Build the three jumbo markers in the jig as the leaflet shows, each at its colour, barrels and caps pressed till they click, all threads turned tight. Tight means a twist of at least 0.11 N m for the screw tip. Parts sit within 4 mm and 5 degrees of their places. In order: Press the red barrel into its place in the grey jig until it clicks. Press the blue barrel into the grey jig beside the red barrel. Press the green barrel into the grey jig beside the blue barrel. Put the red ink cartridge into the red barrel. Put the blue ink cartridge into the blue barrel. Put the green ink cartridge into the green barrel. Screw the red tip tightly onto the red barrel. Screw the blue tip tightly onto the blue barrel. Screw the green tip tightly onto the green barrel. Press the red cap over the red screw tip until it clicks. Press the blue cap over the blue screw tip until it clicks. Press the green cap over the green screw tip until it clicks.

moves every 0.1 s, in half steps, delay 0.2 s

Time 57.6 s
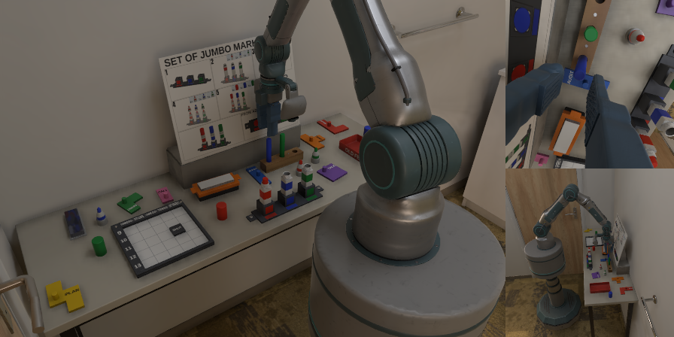C535 R512662530500600500554500416029e538528472

R497514501
R498502499
hold
hold
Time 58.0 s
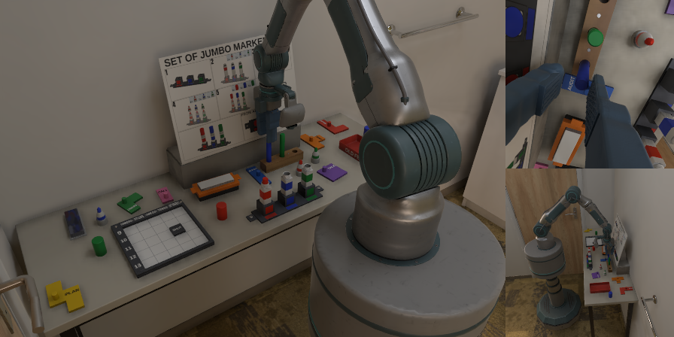C535 R511667532500600501554501416029e537530474

R499498497500500500481
hold
hold
hold
R502498497
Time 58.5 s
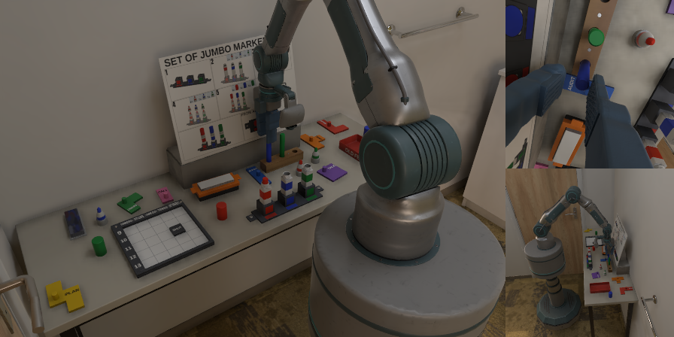C535 R511667531500600501554501416011e537531474

hold
hold
hold
R499496497500500500519
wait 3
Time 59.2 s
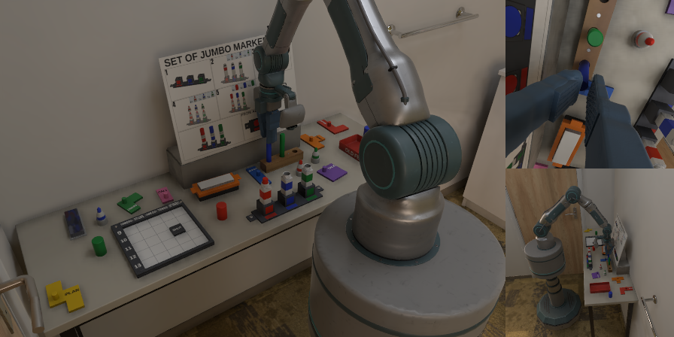C535 R512667531500600501554501416010e537530474

hold
hold
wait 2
R500490496
R500480496
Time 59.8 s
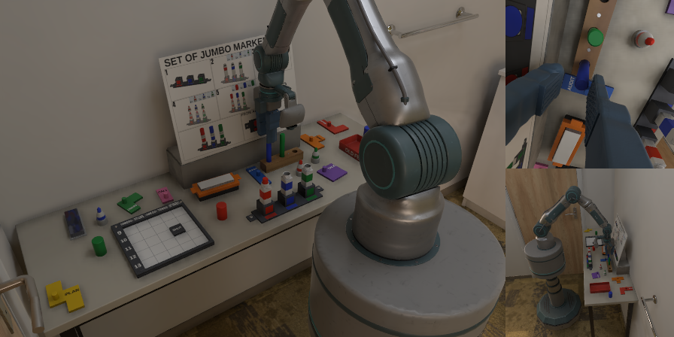C535 R512667531500600501554501416029e537530474

R503468495
R503462495500498500500
R503466495
R502478494498500499500
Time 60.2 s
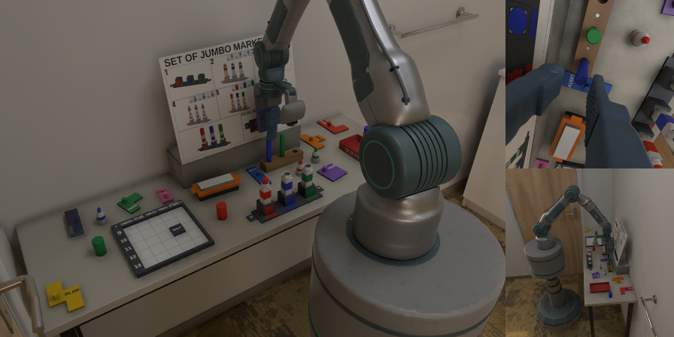C535 R512662531500600501554501416029e539527471

R501490496
R499496497
hold
hold
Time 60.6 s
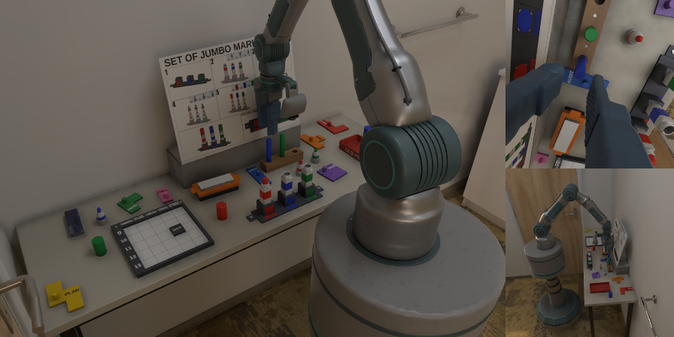C535 R512659531500600500554500416029e539526470

R499506497
R499514497
R497526501
R498530503
R498526503
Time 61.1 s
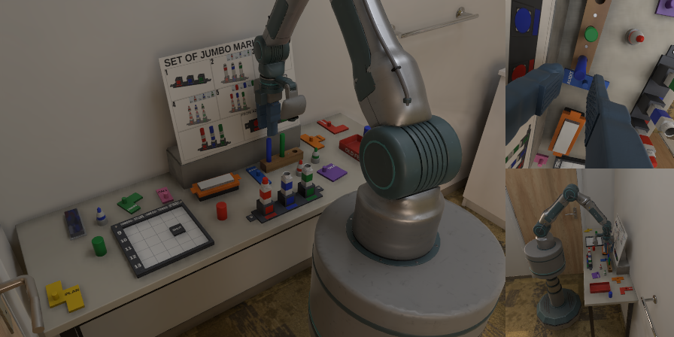C535 R512662531500600500554500416029e538528472

R498514499
R499504497502500501500
hold
hold
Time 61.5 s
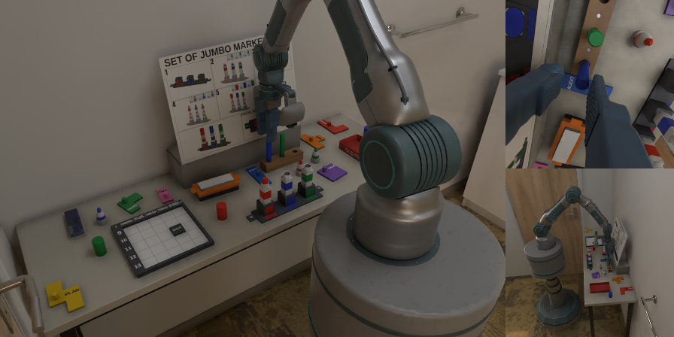C535 R511666531500600500554500416029e537531474

R499496497500500500481
R499498497
hold
hold
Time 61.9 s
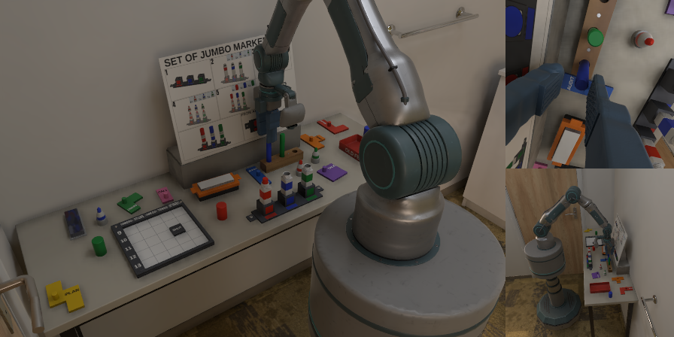C535 R512667531500600500554500416020e537531474

hold
hold
R501496498500500500519
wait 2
R499498497
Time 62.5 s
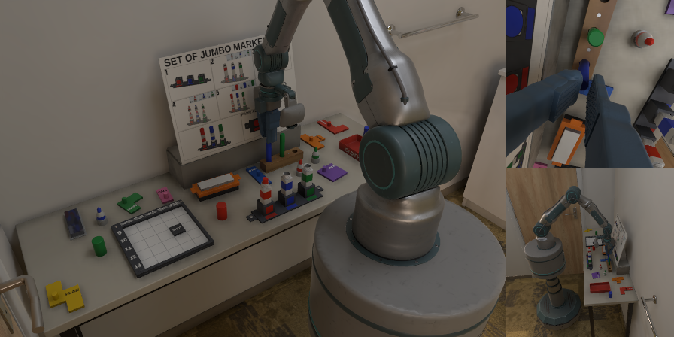C535 R512667532500600500555500416010e537531474

hold
hold
hold
hold
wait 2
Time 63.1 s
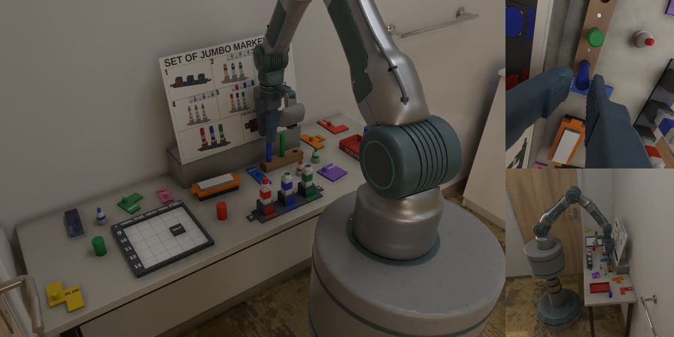C535 R512667532500600500554500416029e537531474

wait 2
R500488496
R502480494
R502468494
R504462493
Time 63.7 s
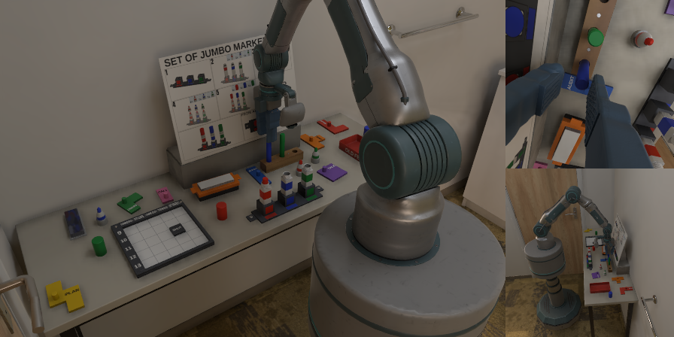C535 R512665531500600500554500416029e538530473

R503466495
R503478495
R499490497
hold
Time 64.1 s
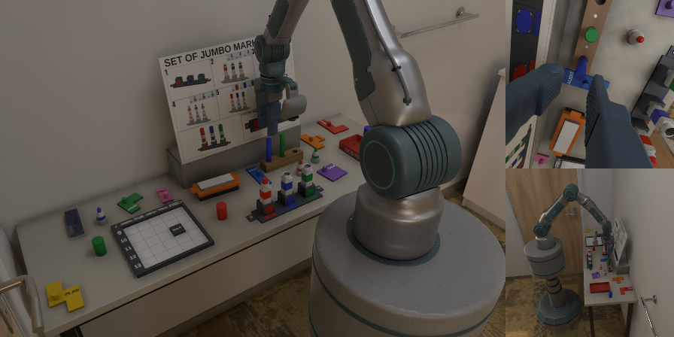C535 R512659531500600500555500416029e539526470

hold
hold
R500504496
R500514496
R498528499
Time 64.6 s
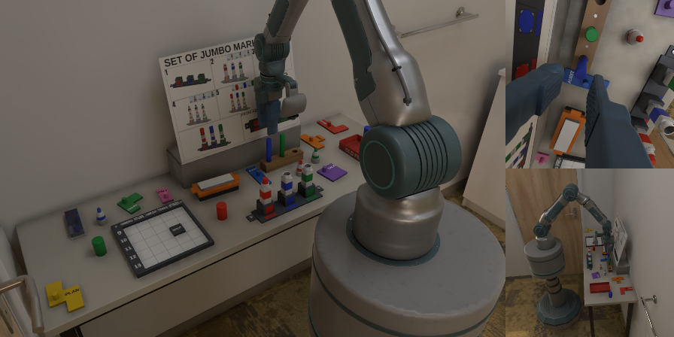C535 R512659531500600500555500416029e539526470

R496532502
R498526503502500501500
R500514500
R501504498
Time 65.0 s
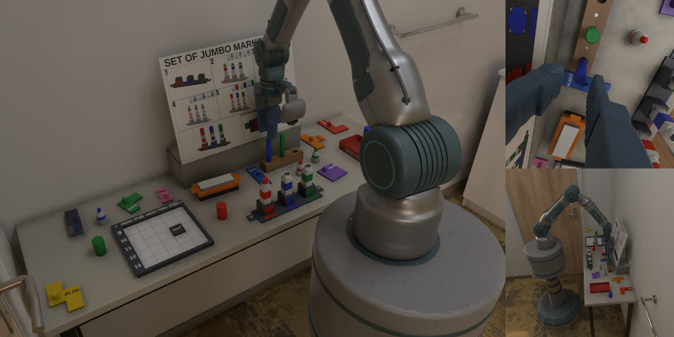C535 R512665531500600500554500416029e538530474

hold
hold
R499498497500500500481
hold
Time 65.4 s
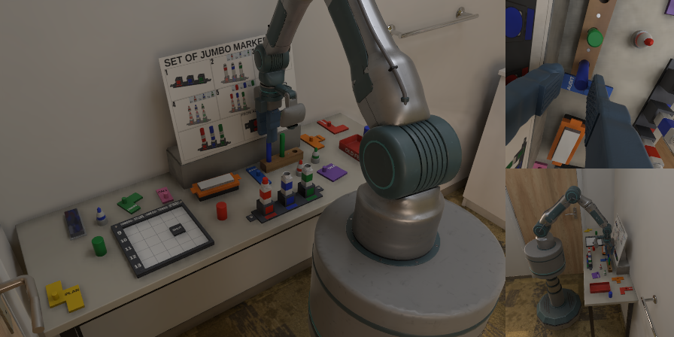C535 R512667531500600500554500416029e538530474

R499498497
hold
hold
hold
hold
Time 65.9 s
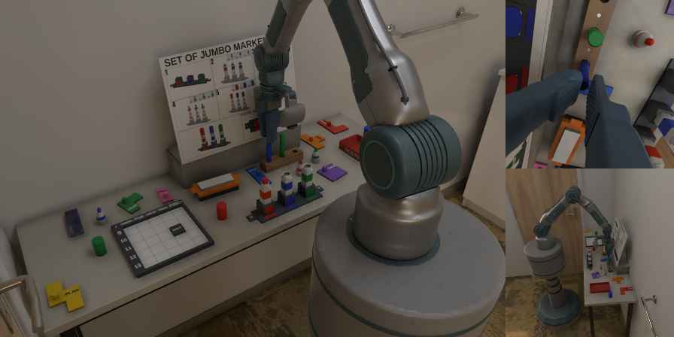C535 R512667531500600500555500416010e537531474

hold
R499498497500500500519
hold
hold
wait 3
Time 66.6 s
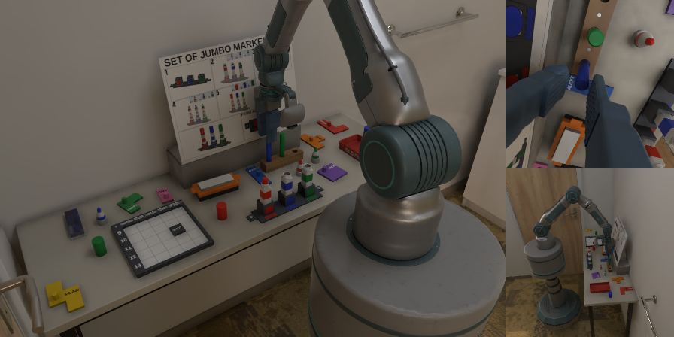C535 R512667531500600500555500416029e537531474

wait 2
R502488497
R503478495
R503466492
R503462492
R502468494
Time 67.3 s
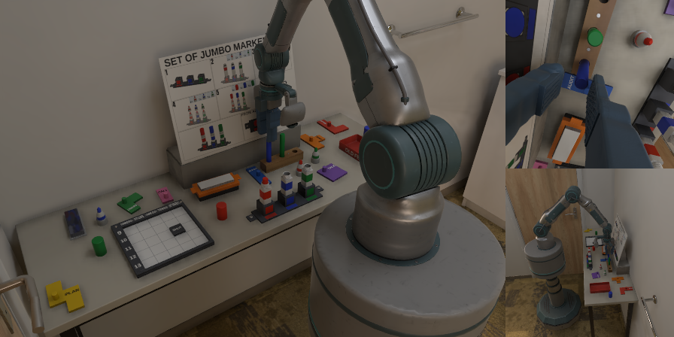C535 R512664531500600500555500416029e538528472

R500478496
hold
hold
hold
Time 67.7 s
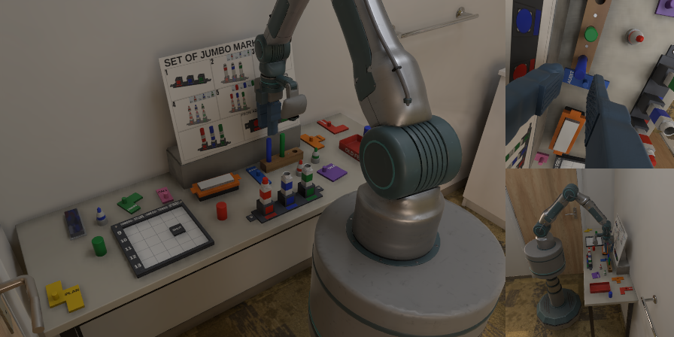C535 R512659530500600500555500416029e539526470

R501506498501500498500
R500516500
R497526501
R496530502
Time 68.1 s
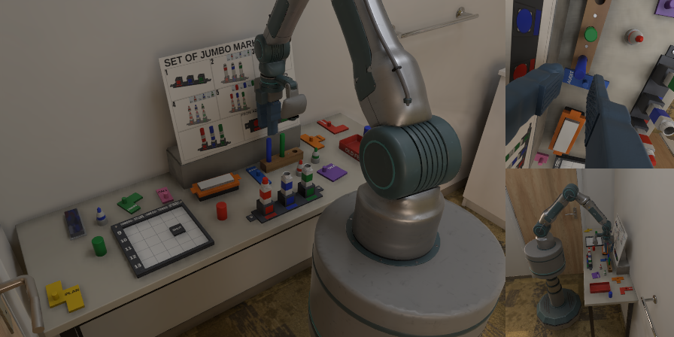C535 R512661531500600500554500416029e539527471

R499526502
R500516500
R500504500500500500500
hold
